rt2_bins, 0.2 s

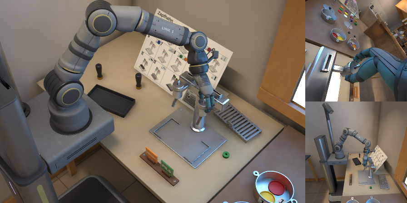R 402 -317 254, 1 0 -100, -47 -88 -1, 48, tips 13 7 104, 20 67 105, 7 69 106. Base. Camera -340 -810 1198, 48 48 -73, 72 -70 1

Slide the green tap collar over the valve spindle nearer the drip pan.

0 128 128 128 128 128 128 93 128 129 128 128 127 128 128 128 128 128 128 128
